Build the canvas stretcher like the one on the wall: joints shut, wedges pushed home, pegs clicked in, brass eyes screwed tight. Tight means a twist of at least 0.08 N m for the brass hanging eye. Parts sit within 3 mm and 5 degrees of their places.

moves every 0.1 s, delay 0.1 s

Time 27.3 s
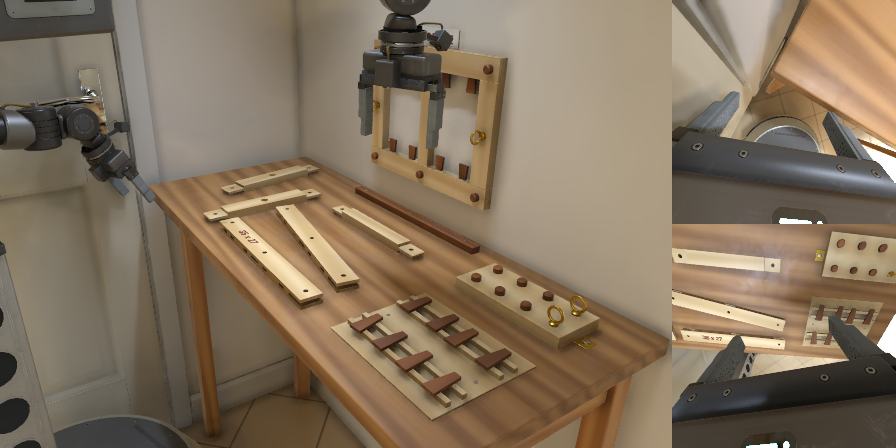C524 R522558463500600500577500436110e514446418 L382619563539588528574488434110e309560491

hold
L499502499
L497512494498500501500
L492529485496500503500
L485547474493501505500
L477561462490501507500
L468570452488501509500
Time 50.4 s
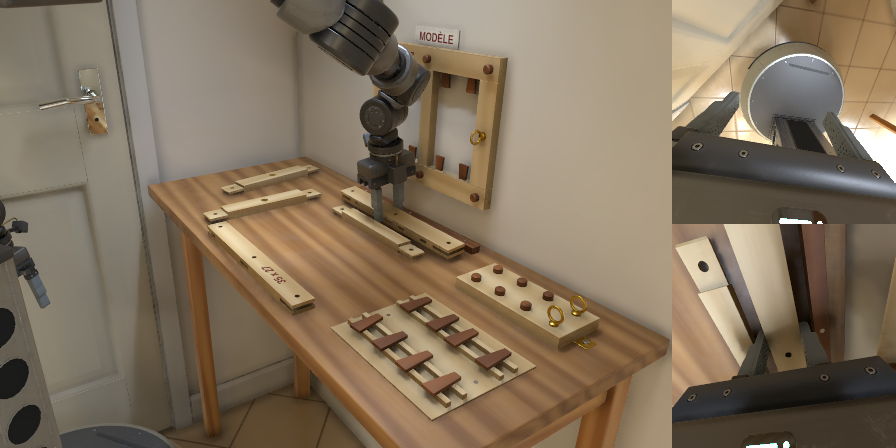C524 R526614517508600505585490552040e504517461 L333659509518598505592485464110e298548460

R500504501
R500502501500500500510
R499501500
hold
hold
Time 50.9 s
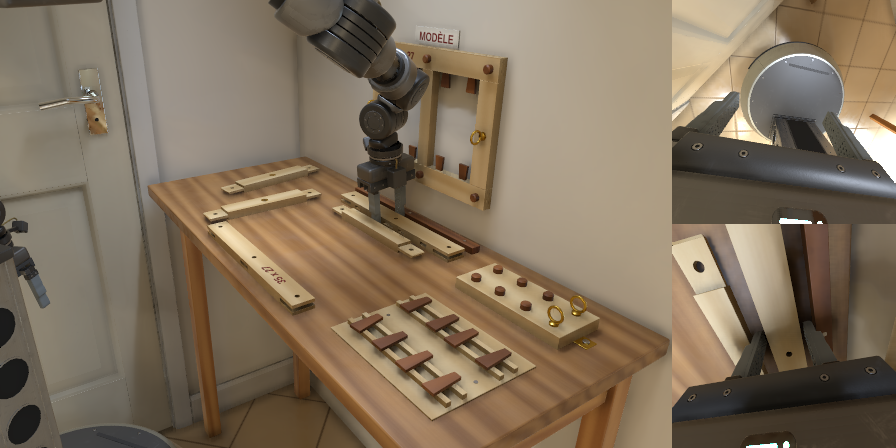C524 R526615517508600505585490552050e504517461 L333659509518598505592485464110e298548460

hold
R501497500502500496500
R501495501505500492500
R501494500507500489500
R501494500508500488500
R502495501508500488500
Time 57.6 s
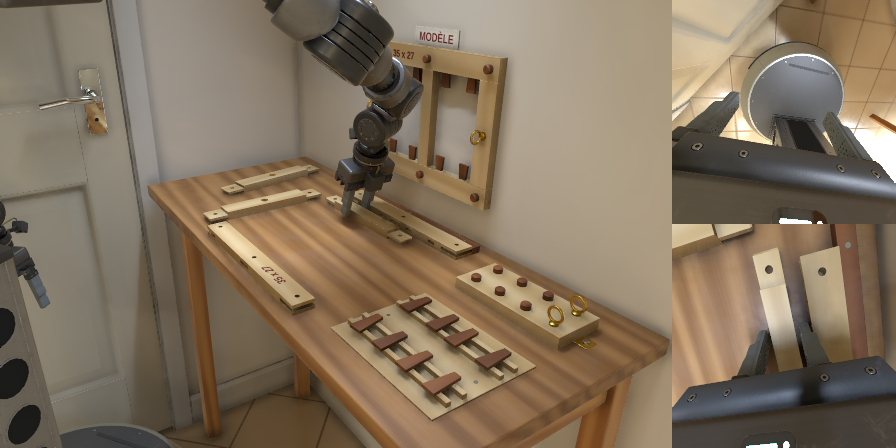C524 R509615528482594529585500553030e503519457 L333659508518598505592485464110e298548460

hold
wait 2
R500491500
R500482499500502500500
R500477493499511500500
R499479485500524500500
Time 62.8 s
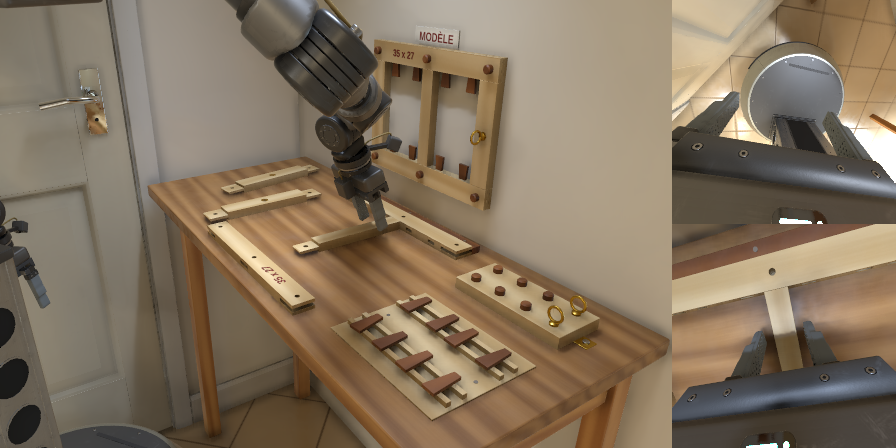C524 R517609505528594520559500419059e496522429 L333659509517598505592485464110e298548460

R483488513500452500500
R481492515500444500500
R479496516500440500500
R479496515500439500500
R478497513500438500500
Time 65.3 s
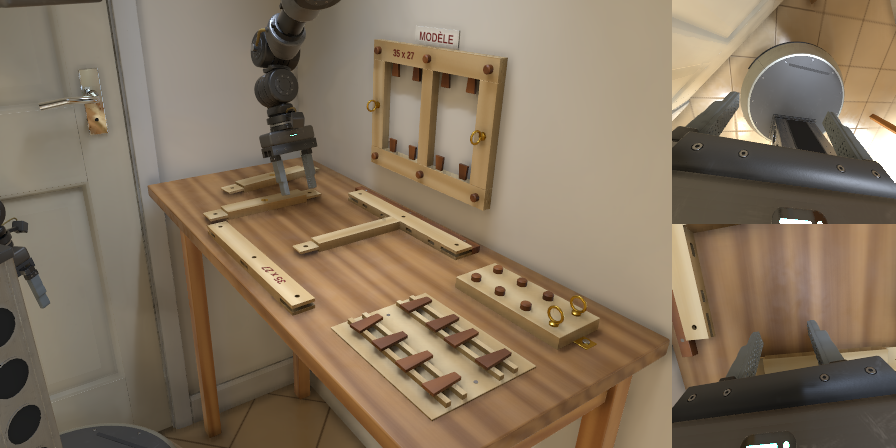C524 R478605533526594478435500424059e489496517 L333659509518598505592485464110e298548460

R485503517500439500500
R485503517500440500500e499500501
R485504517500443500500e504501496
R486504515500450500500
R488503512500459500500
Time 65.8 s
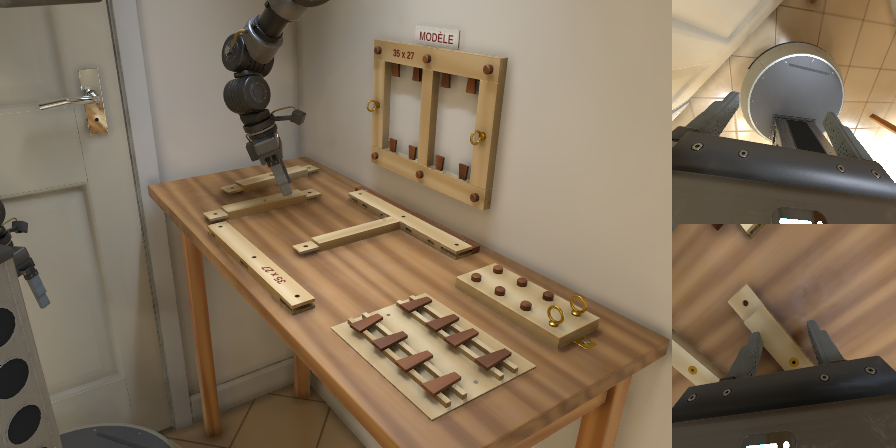C524 R471606541533594509526500403059e487496519 L333659509518598505592485464110e298548460

R491502509500470500500
R494501506500481501500
R497500502500490501500
hold
R500500500
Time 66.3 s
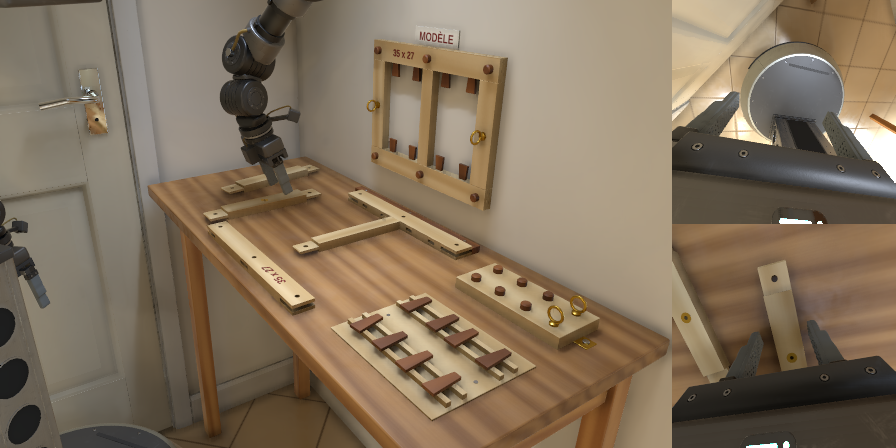C524 R469607544528594518554500416059e489494519 L333659509518598505592485464110e298548460

hold
hold
R500505500
R500510499
R500515499
R500515499
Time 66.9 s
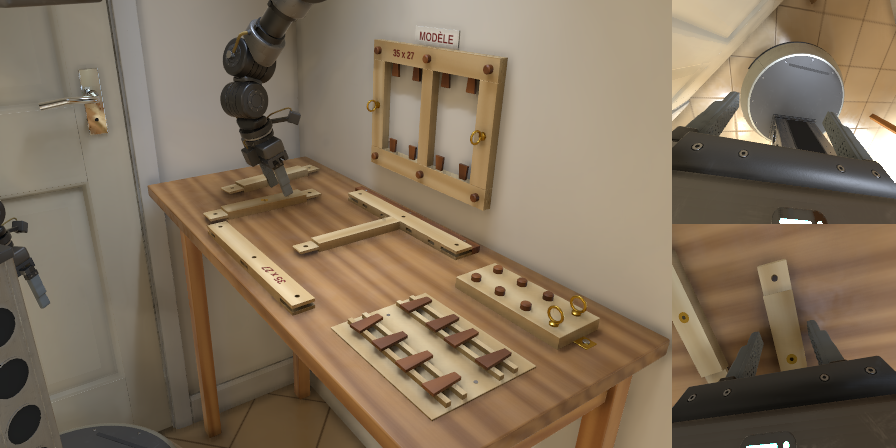C524 R469609544528594518554500416059e488496518 L333659509518598505592485464110e298548460

R500513500
R500511500
hold
R500502500
hold
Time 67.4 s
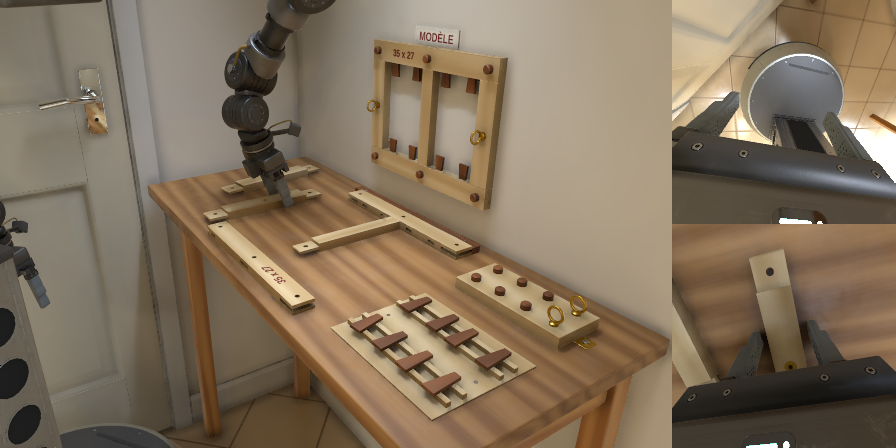C524 R469615544528594518554500416059e486499518 L333659509518598505592485464110e298548460

R500500500500500500460
R500500500500500500460
R500500500500500500460
R500500500500500500460
R500500500500500500490
R500500500500500500490
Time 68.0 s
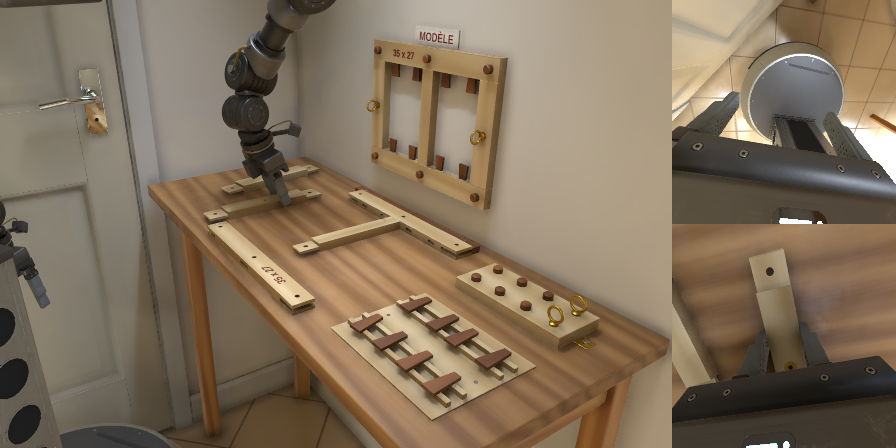C524 R469615544528594518554500416039e486499518 L333659509518598505592485464110e298548460

R500500500500500500490
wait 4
R500489500
R500479499500502500500
R503474492501514500500
R506478482500529500500
R510484472500545500500
R512489467499555500500
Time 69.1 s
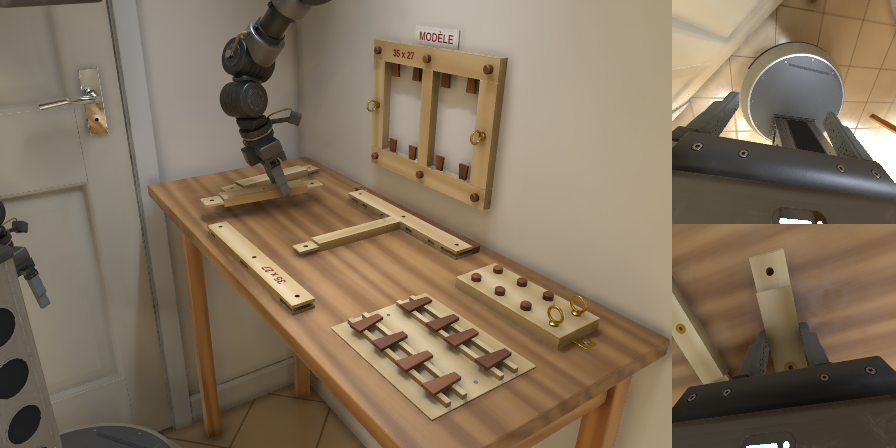C524 R470606540532594512532501405039e490495517 L333659509518598505592485464110e298548460

R512493462499561499500
R511494462499562499500
R511494462500563500500e514498486
R510494464500562500500e520492482
R510494466500562500500e524494474
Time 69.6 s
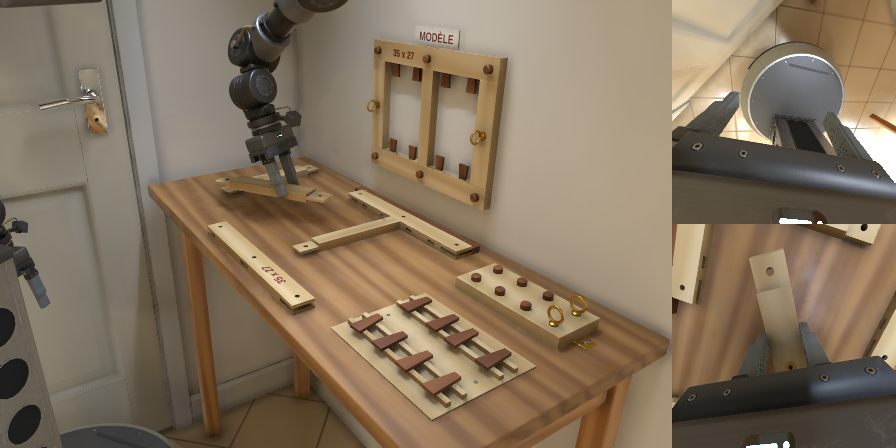C524 R475602522527594479438500422039e495496510 L333659509518598505592485464110e298548460

R509495466500562500500e528497464
R510496467500561500500
R511497469500561500500
R512497472500561501500
R513498474500561501500
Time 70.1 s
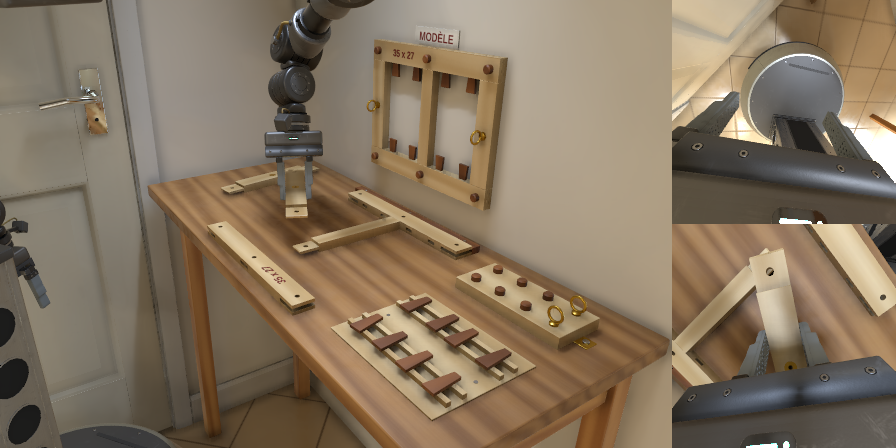C524 R480600506496594466401500513039e509495489 L333659509518598505592485464110e298548460

R514498475500562500500
R515499476500561500500
R517499477500561500500
R519500478501562500500
R520501479501561500500
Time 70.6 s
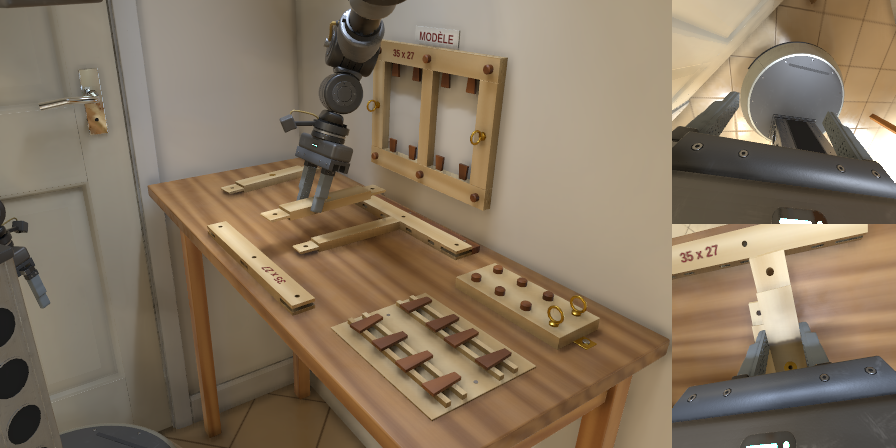C524 R487600495469594486459500591039e517491458 L333659509518598505592485464110e298548460

R522501480500561500500
R524502481500561500500
R526502481500562500500
R527503481500561500500
R530504481500562500500
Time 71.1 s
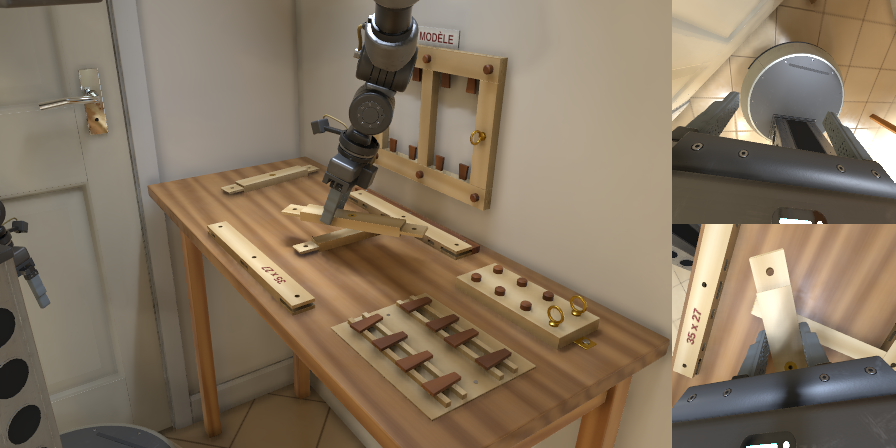C524 R499601485472594519557500582039e517483434 L333659509518598505592485464110e298548460

R531505481500561499500
R532506480500562499500
R533506479500562500500
R533507479500562500500
R533507478500560500500
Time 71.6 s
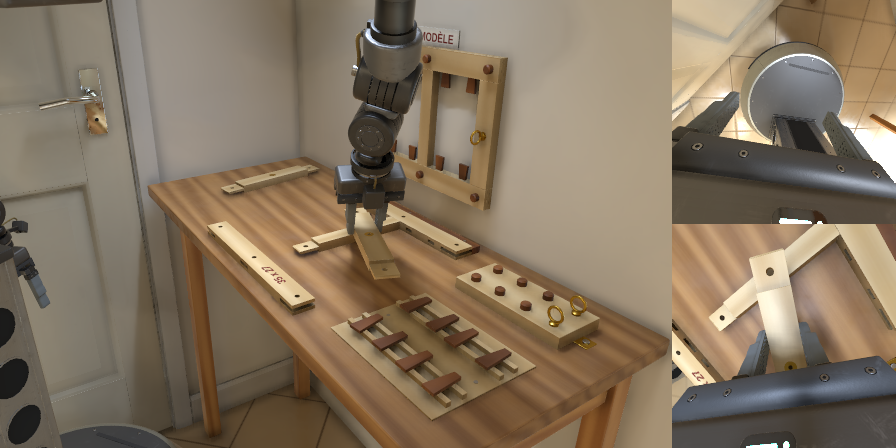C524 R514603476502594534600500494039e516480427 L333659509518598505592485464110e298548460

R530506479500556500500
R526505481500549500500
R521504485500540500500e501504506
R514507489500527500500
R508508495500515500500
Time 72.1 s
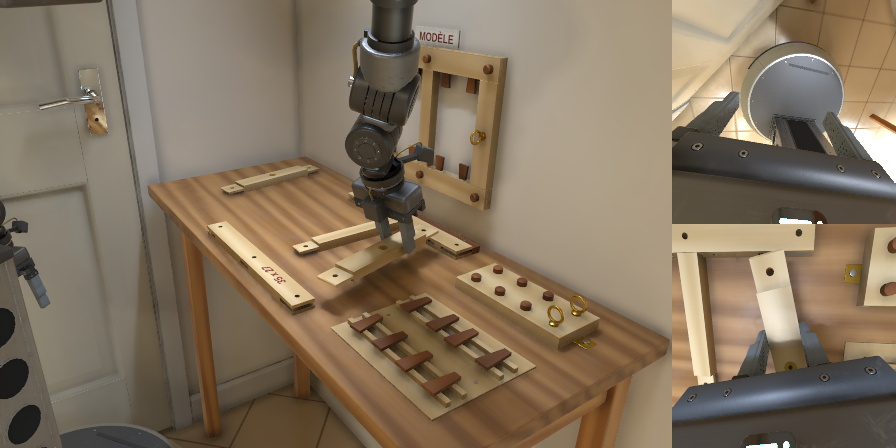C524 R527606467526594522564500423039e516482428 L333659508518598505592485464110e298548460

R502507497
hold
hold
R499499500500500500500
hold
R500503500500502500500
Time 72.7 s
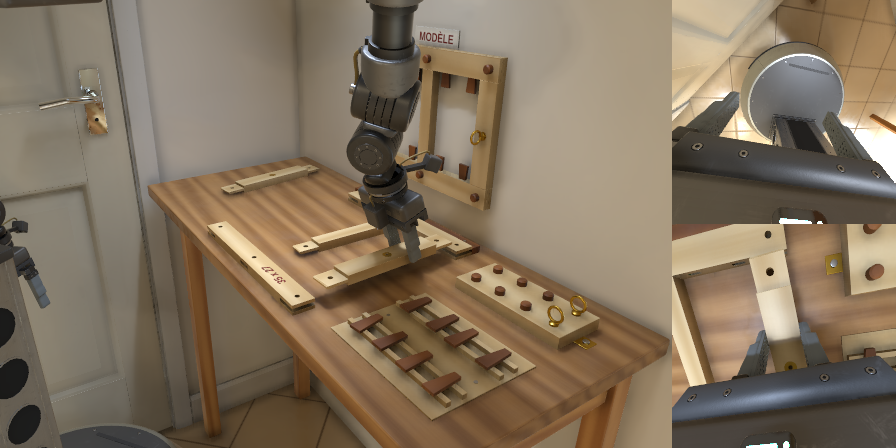C524 R528608465528594520557500418039e516483428 L333659508518598505592485464110e298548460

R500510500500504500500
R500515500500504500500
R500515500
R500511500
R500507500
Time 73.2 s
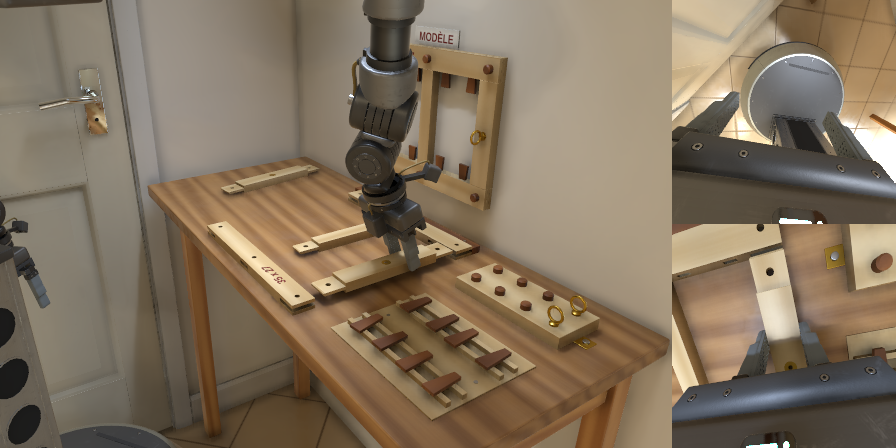C524 R528613466529594519553500415039e515489430 L333659509518598505592485464110e298548460

R501504501
R503501502
R505501504
R507501505
R510501506
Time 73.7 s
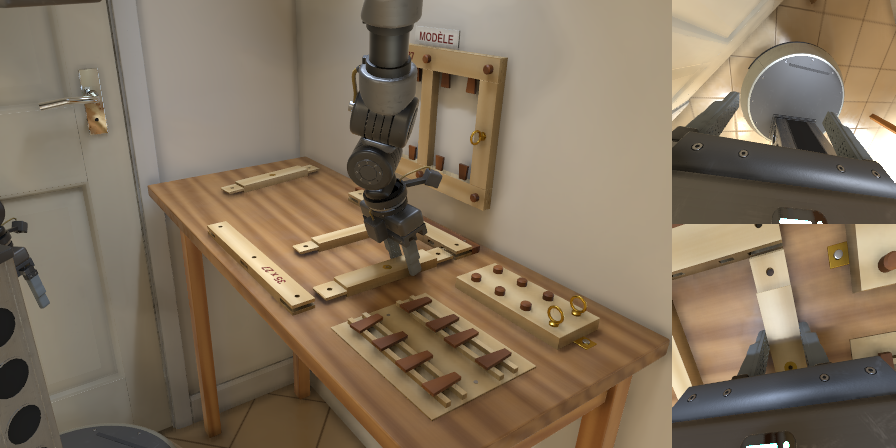C524 R530615466529594518553500415039e515490431 L333659508518598505592485464110e298548460

R513501508
R515501510
R515501510
R514501509
R511501507
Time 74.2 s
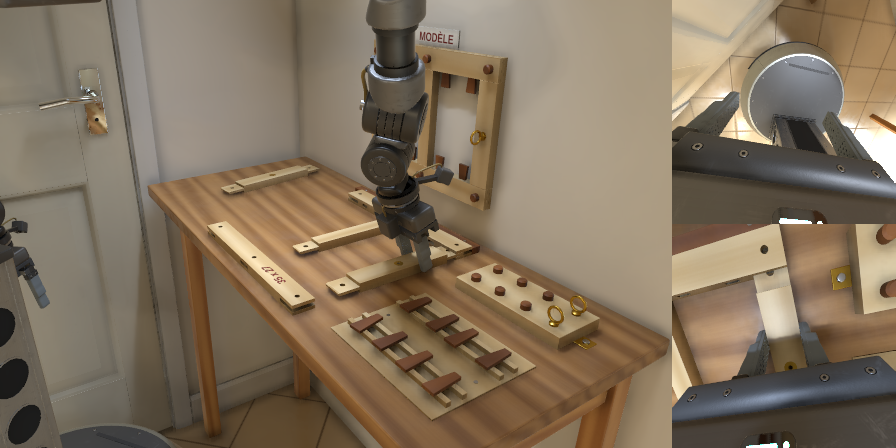C524 R536615470528594518553500415039e515491433 L333659509518598505592485464110e298548460

R507501505
R505501503
R503501502
hold
hold
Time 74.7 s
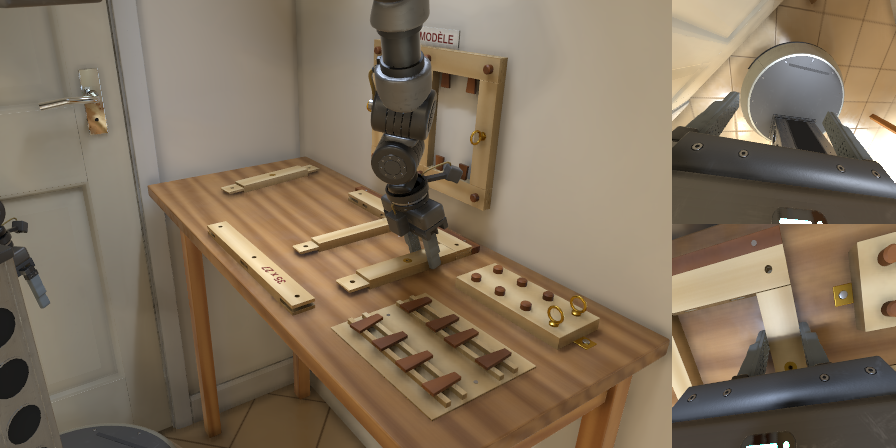C524 R539615472529594518553500415039e515491434 L333659508518598505592485464110e298548460

R500501500500500499513
R500500500500500499517
hold
hold
hold
R499497500
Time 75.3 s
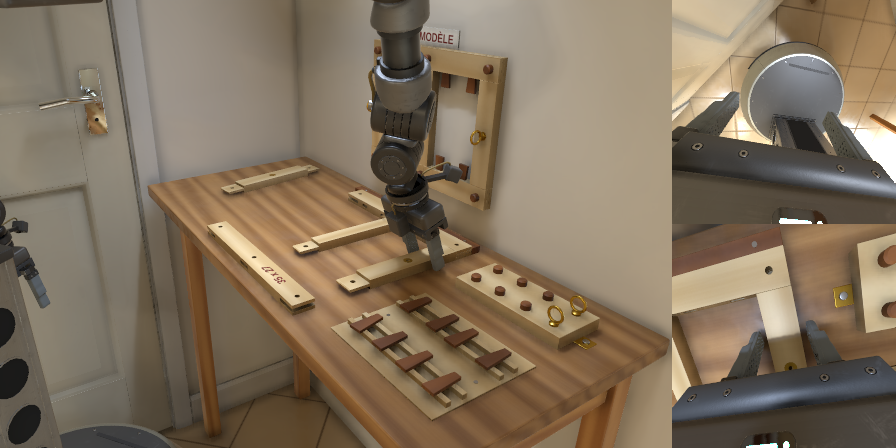C524 R539615472529594518553500415056e515491434 L333659509518598505592485464110e298548460

R499489500
R498480503500500500503
R490477517
R480481534500499500500
R469488550
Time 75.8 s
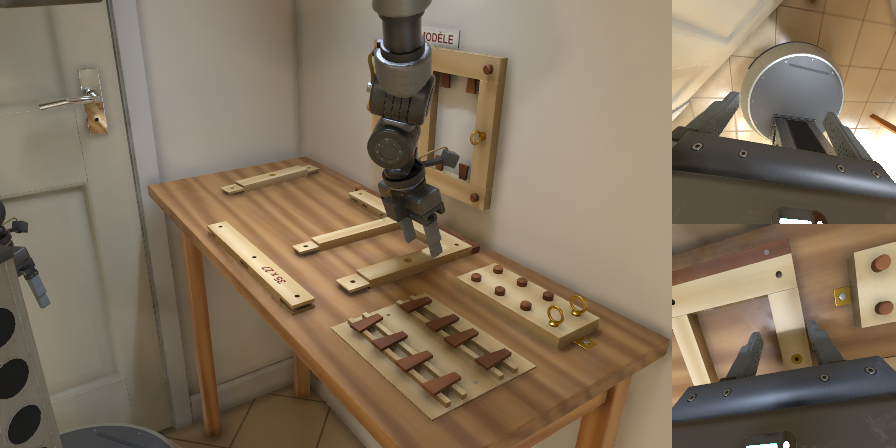C524 R535607478529594518554500416059e516486433 L333659508518598505592485464110e298548460

R465494558500498500500
R461497563500498501500
R462498563500497500500e497524539
R461498563
R462498562500498500500
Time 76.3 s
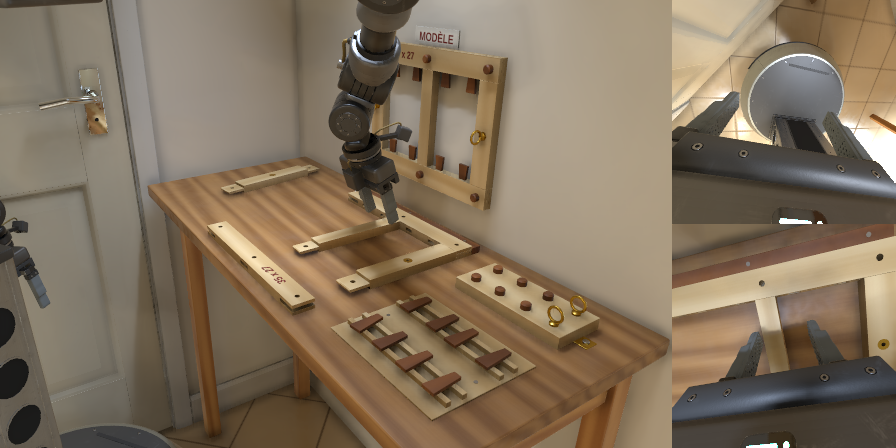C524 R518605506529594520557500418059e515496448 L333659508517598505592485464110e298548460

R461498563500498500500
R461499562500497500500
R461500562e481523556
R461501562500498500500
R461501563500498500500
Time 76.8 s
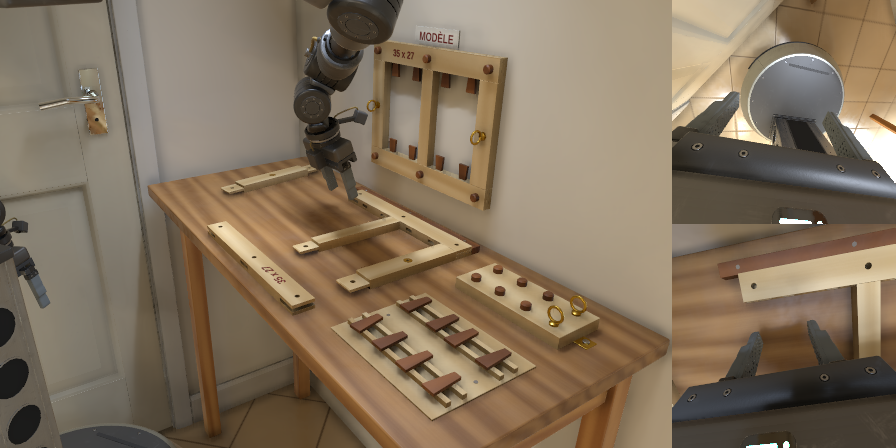C524 R499605536528594521560500420059e508508473 L333659508517598505592485464110e298548460

R461502562499498500500
R462502562500498500500
R462502562500498500500e462509558
R462503561500498500500e459505557
R462502560500498500500
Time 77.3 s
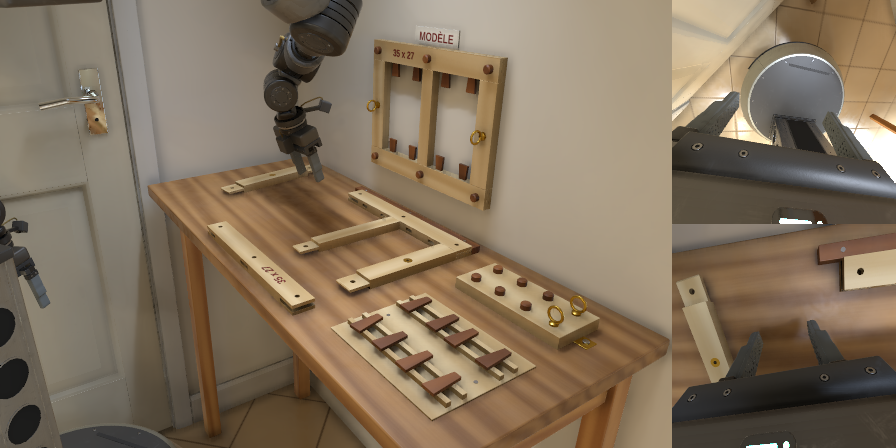C524 R481606567527594521562500422059e491515501 L333659509517598505592485464110e298548460

R465503554500498500500
R472501546500498500500
R480502532
R487501521
R494501509
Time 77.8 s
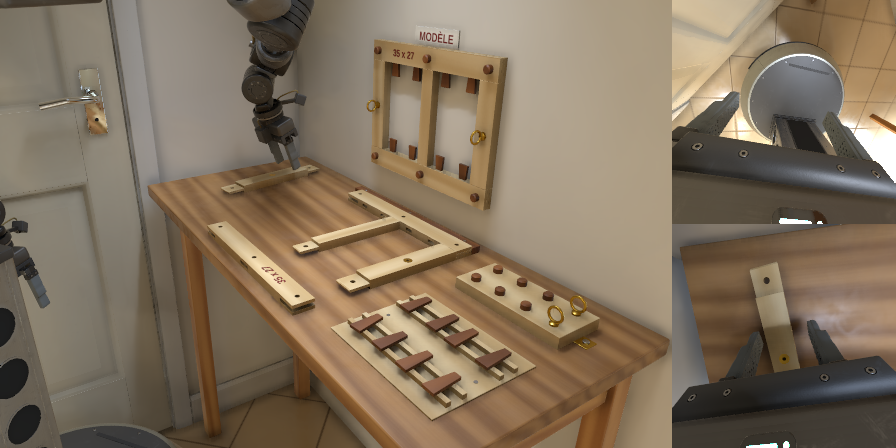C524 R469607587526594521564500423059e472515518 L333659509518598505592485464110e298548459

hold
hold
R500505500
R499510499
R499514499
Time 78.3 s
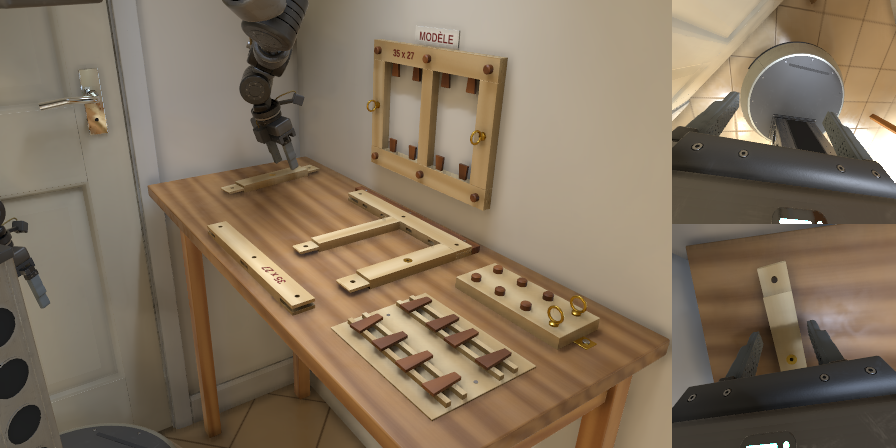C524 R468609587526594522564500423059e471516519 L333659508518598505592485464110e298548459

R500515499
R500514499
R499511500501500500500
hold
R500502500
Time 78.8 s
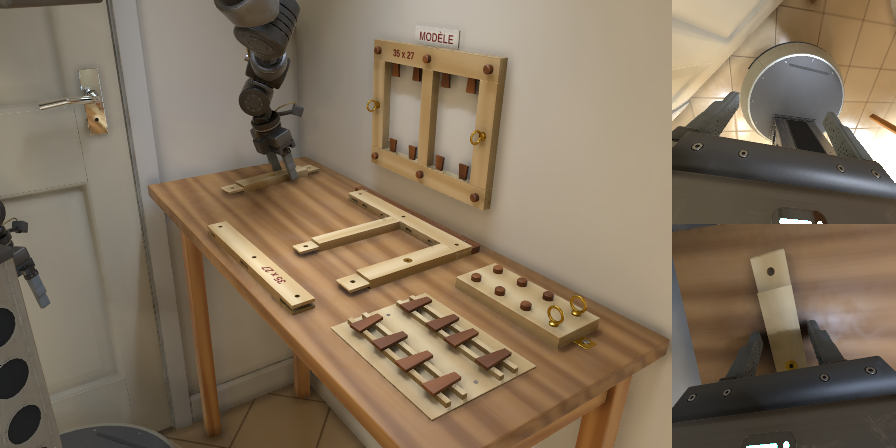C524 R468615587526594522564500423059e468518519 L333659509518598505592485464110e298548459

hold
R501500499500500500460
R501500499500500500460
R500500500500500500460
R500500500500500500460
R500500500500500500490
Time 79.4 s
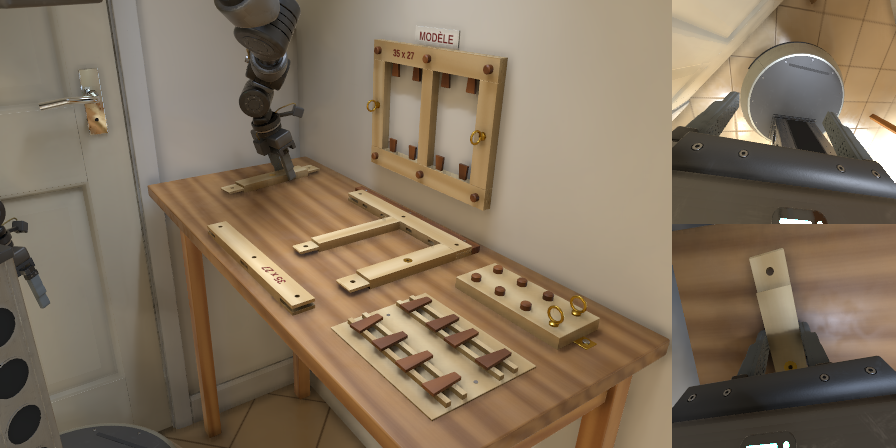C524 R468615587526594522564500423039e468518519 L333659509518598505592485464110e298548459

R500500500500500500490
R500500500500500500490
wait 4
R500490500
R501480498e514490499
R505474486500497500500
R511477469500495500500
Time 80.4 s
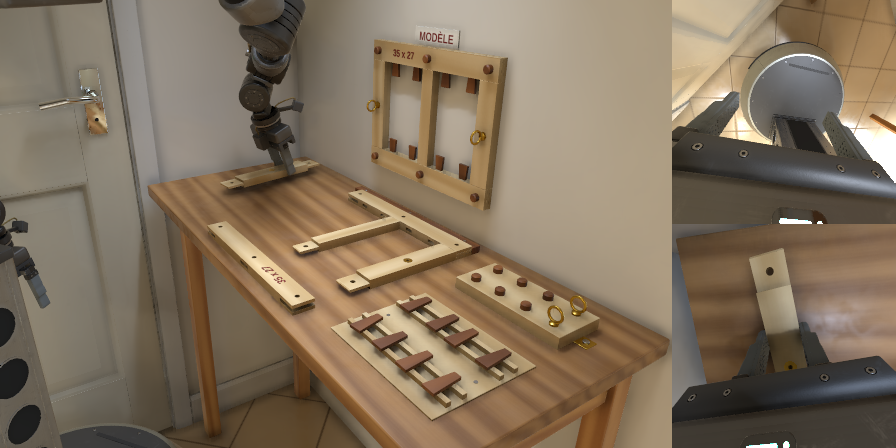C524 R468609586526594523565501424039e473516517 L333659509518598505592485464110e298548459

R517484451499493500500
R522490440499493500500
R524496434500496500500e547496446
R524499432500501500500e541495445
R524502432500508500500e533496448
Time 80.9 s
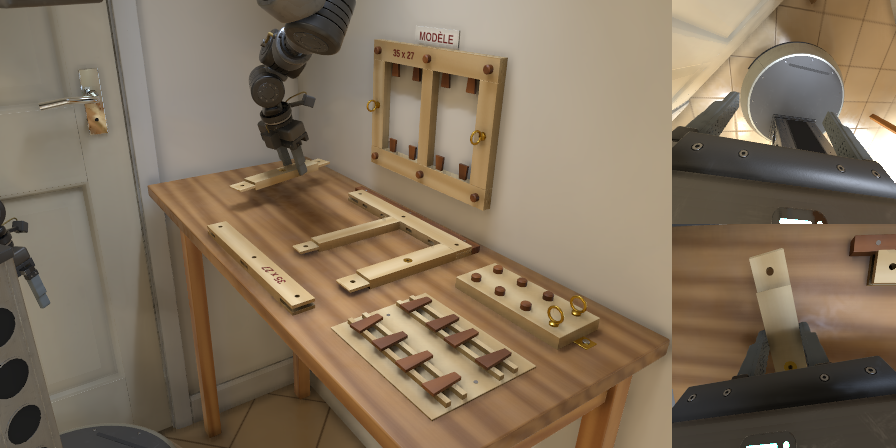C524 R478604559525594525570500429039e496514494 L333659508518598505592485464110e298548460

R523504434500513501500e525497451
R520506443500514501500
R517505454500513500500
R511508469499509500500
R507509483500505500500
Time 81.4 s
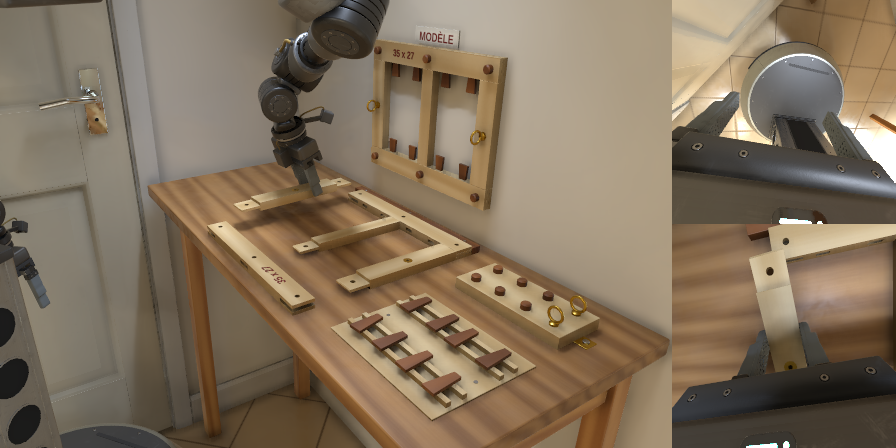C524 R487606533529594520555501417039e504513475 L333659508517598505592485464110e298548460

R503507494500502500500
hold
hold
hold
R498506500
R498512499500500499500
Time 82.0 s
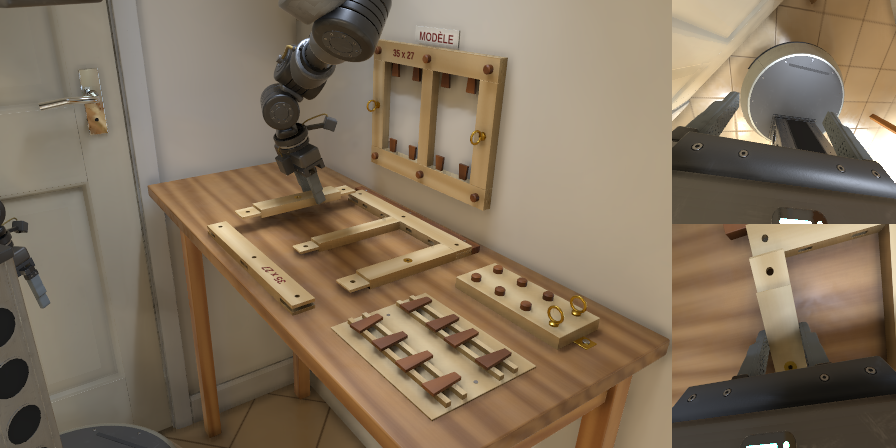C524 R488609532529594519554501416039e504514474 L333659509518598505592485464110e298548460

R498516499
R500513500
R500510500
R500506500
R502503501
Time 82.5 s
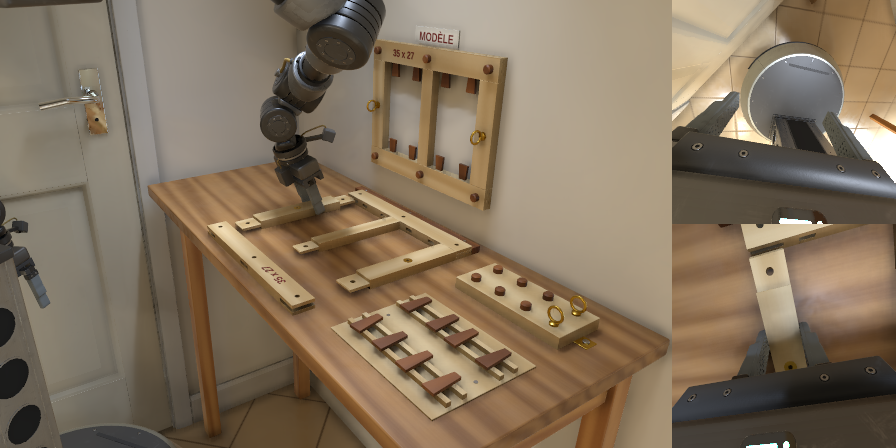C524 R487615531530594519553500415039e502516474 L333659509518598505592485464110e298548460

R504501503
R507501504
R509501506
R512501507
R514501509
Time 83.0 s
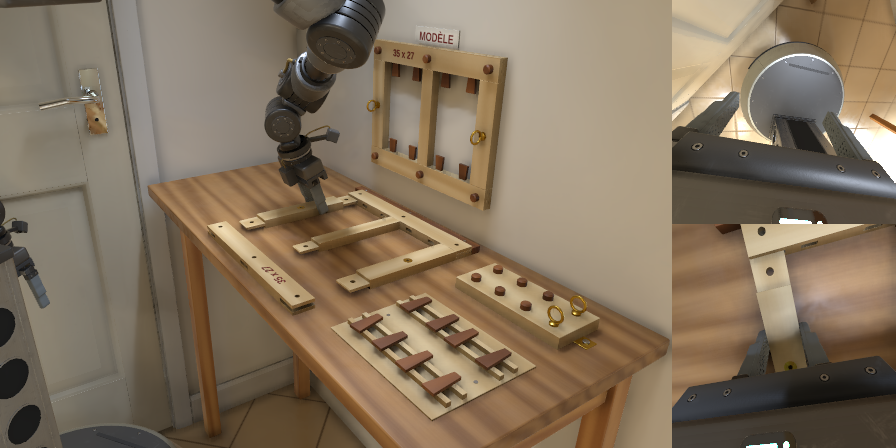C524 R490615533530594519554500416039e503516474 L333659508518598505592485464110e298548460

R515501509e502495506
R514501509
R512501508
R509501506
R507501504
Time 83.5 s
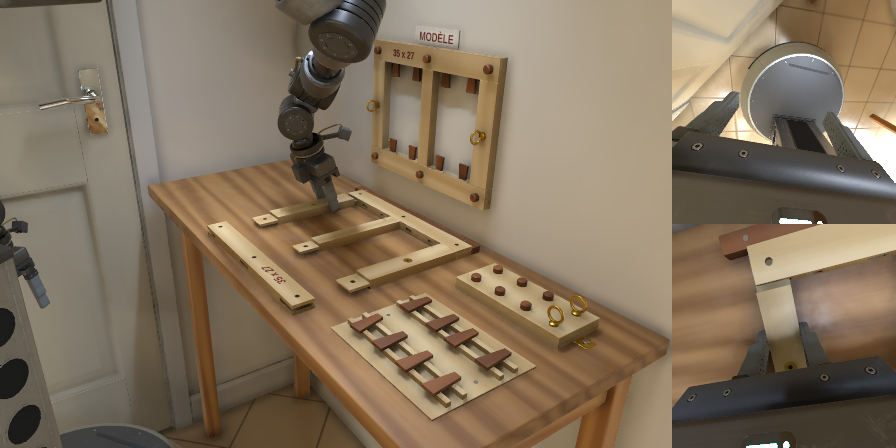C524 R496615537529594519554500416039e503514477 L333659509518598505592485464110e298548460

R505501502
hold
R502501501
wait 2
R501500501500501500513
R500500500500501500517
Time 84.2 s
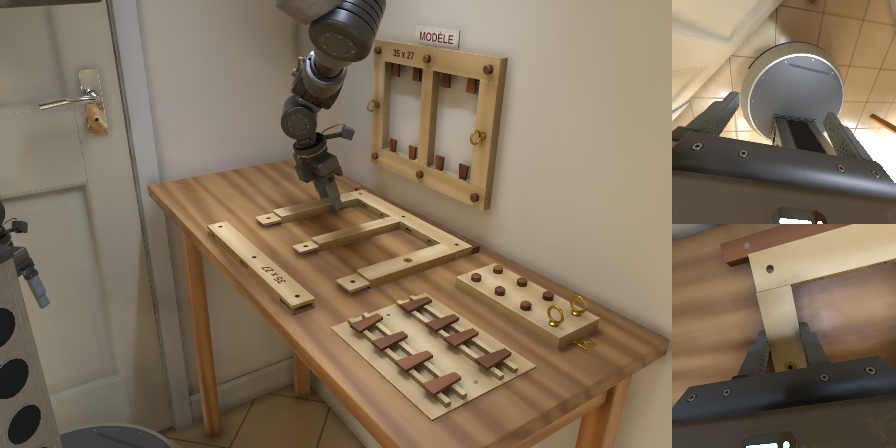C524 R497615538530594519553500415039e503514477 L333659508518598505592485464110e298548460

hold
hold
hold
R500497500
R500489500
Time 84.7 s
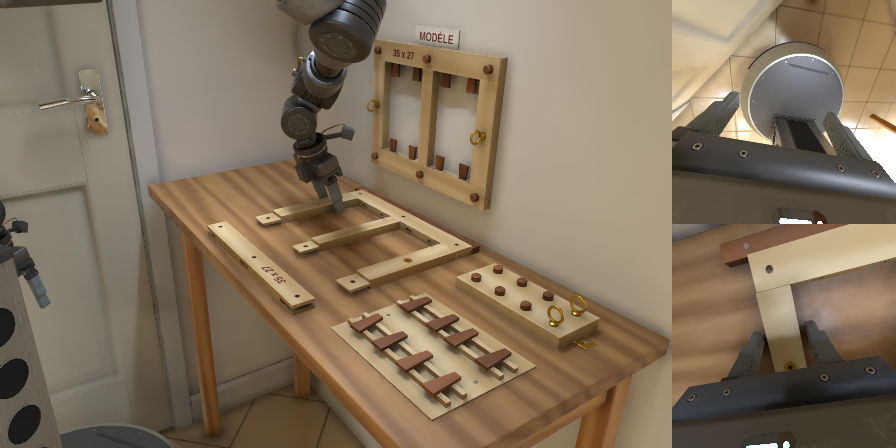C524 R497614538530594519553500415056e503514477 L333659509518598505592485464110e298548460

R499481499500498500503
R490478488499490501500
R481481474496479502500
R469487457493467504500
R462493448491459505500e516481469
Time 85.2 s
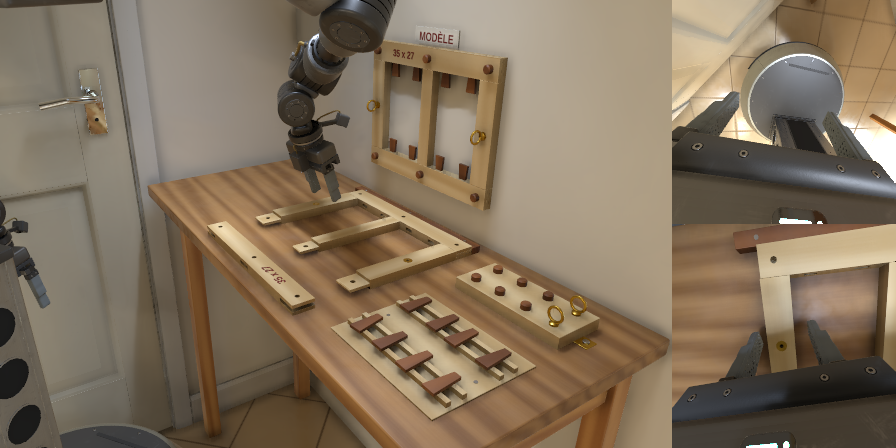C524 R491606529523595521572498430059e509508469 L333659509518598505592485464110e298548460

R458497442490455505500e513483471
R458499441490454505500e510486475
R457502439489453504500
R459503440489455502500
R461505442489457500500
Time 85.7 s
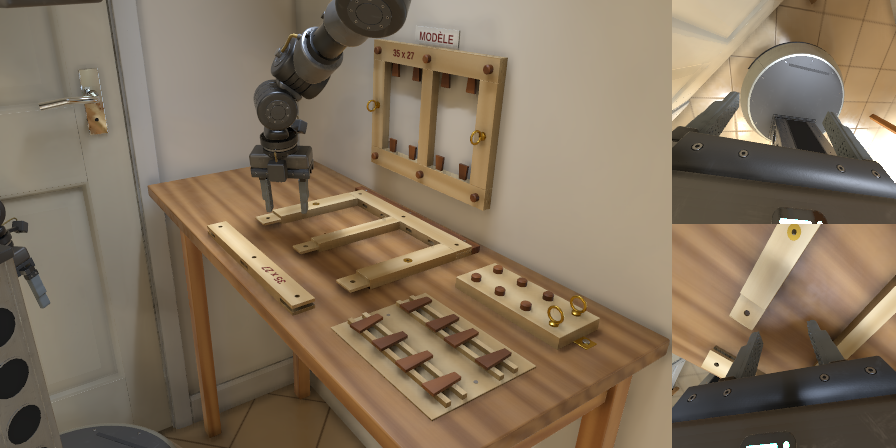C524 R471606501502599513600498499059e513503458 L333659509518598505592485464110e298548460

R466505448491461499500
R472506457492467499500
R478504466494473499500
R485503476495481500500e496506505
R490502484497488500500
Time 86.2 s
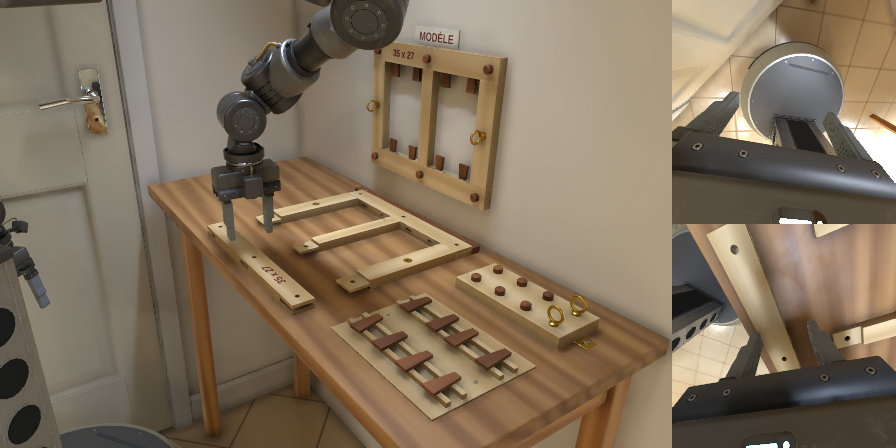C524 R458608481500600502587499549059e510507457 L333659508518598505592485464110e298548460

R496501493498495500500
R498500497499498500500
hold
hold
hold
R500505500
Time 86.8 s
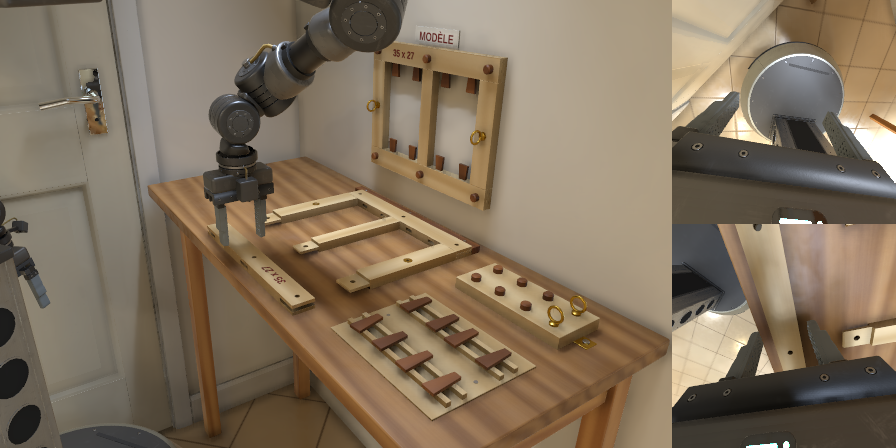C524 R457608480500600500584500554059e510508458 L333659509518598505592485464110e298548460

R501511499
R501515499
R500515499
R499513500
R500510500
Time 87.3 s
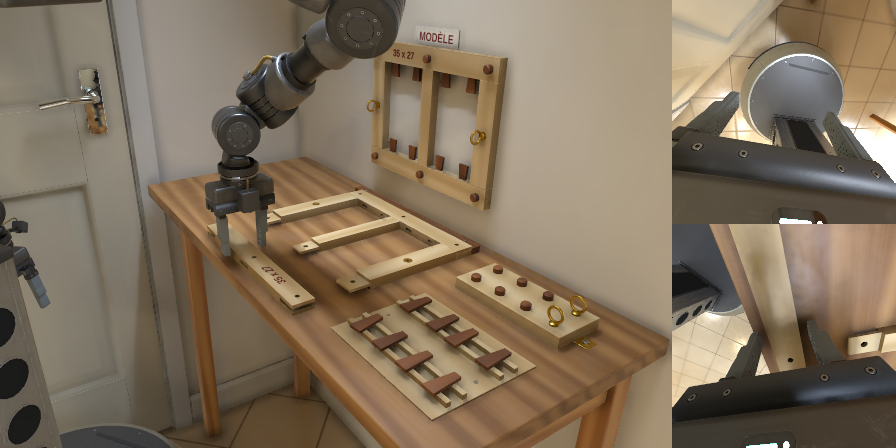C524 R457614479500600500584500553059e509511457 L333659509518598505592485464110e298548460

R501506500
hold
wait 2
R500500500500500500460
R500500500500500500460
R500500500500500500460
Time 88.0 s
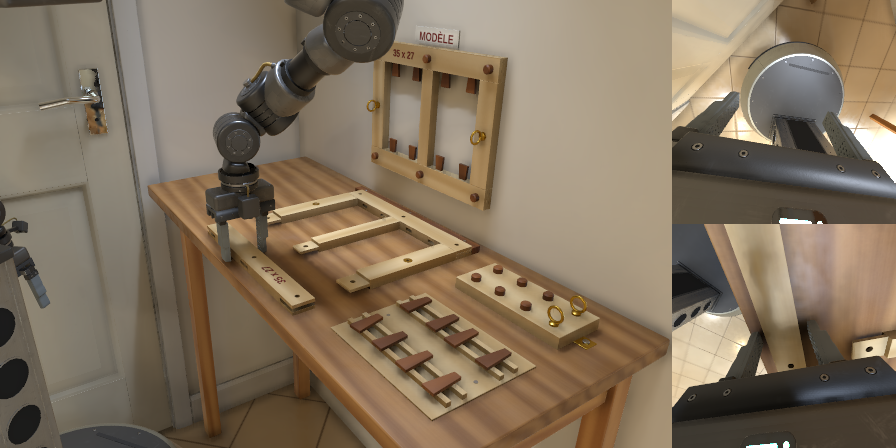C524 R457616479500600500584500553058e508511457 L333659509518598505592485464110e298548460

hold
R500500500500500500460
R500500500500500500490
R500500500500500500490
R500500500500500500490
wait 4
R500491500
R501483501
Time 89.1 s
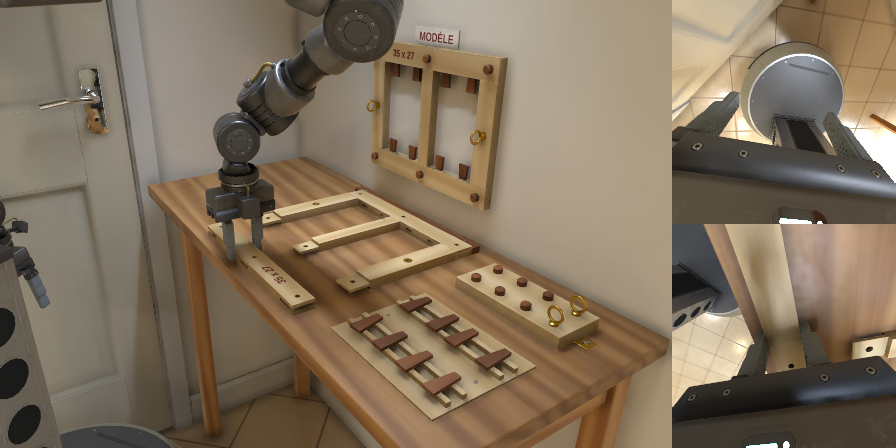C524 R457615479500600500584500553040e508511456 L333659509518598505592485464110e298548460

R508478506
R517479512
R526485517
R528494518
R522503514
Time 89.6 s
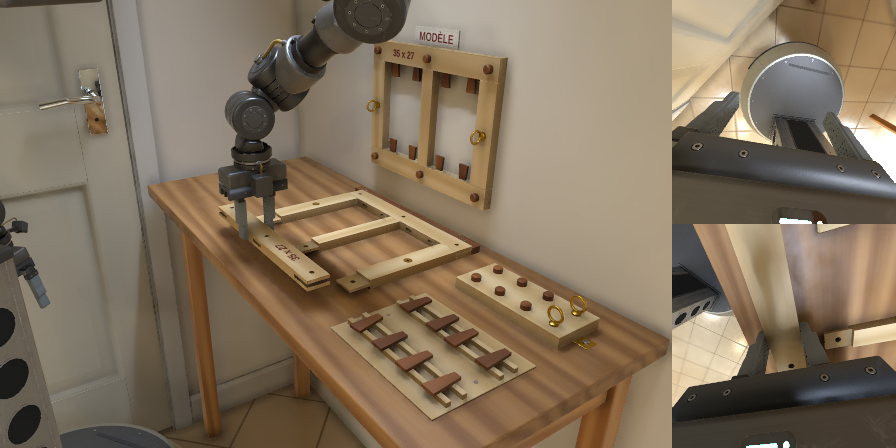C524 R465607484500600500584500554040e512504456 L333659509518598505592485464110e298548460

R513507508
R504506503
hold
R500500500
hold
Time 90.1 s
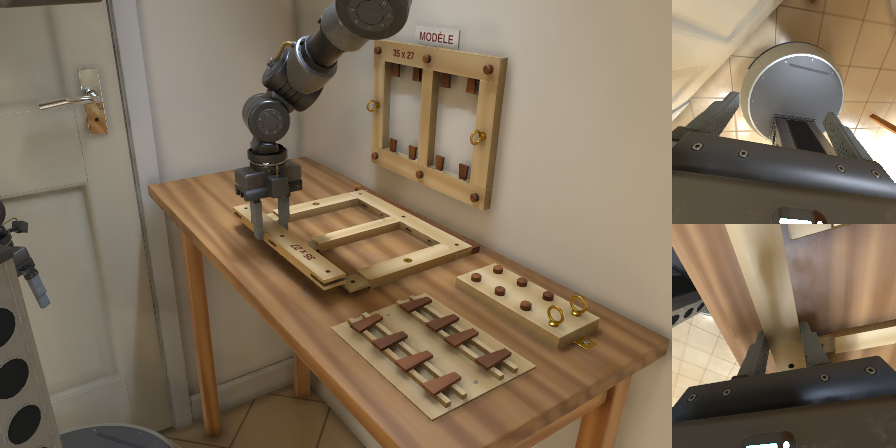C524 R469609487500600500584500553040e512503457 L333659509518598505592485464110e298548460

hold
R500506499
R500513500
R500516500e497507503
R500513500e498505503
R500509501e499503502
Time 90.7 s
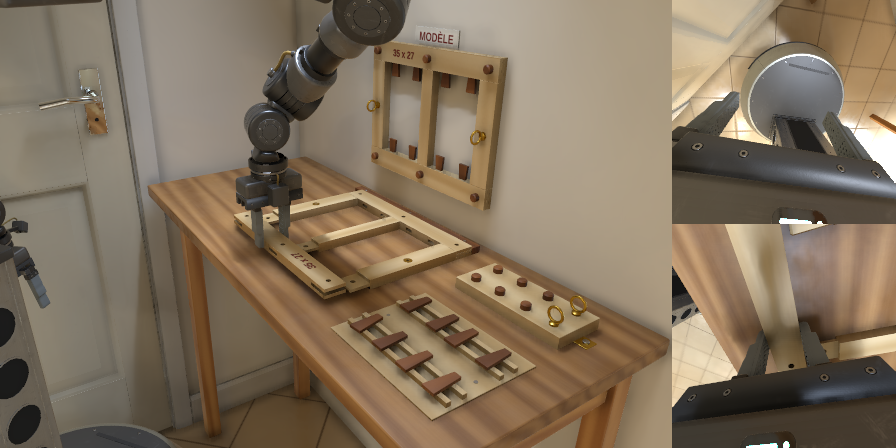C524 R469614487500600500584500553040e511506457 L333659509518598505592485464110e298548460

R501505501e499502501
R502502502
R504500502
R506500504
R509500505
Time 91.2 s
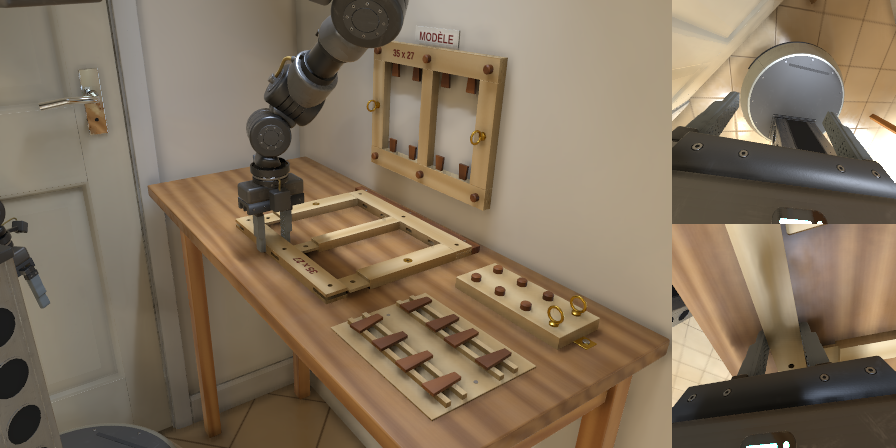C524 R470616487500600500585500553040e511506458 L333659508518598505592485464110e298548460

R511500507
R514500509
R515500510
R514500509
R511500507
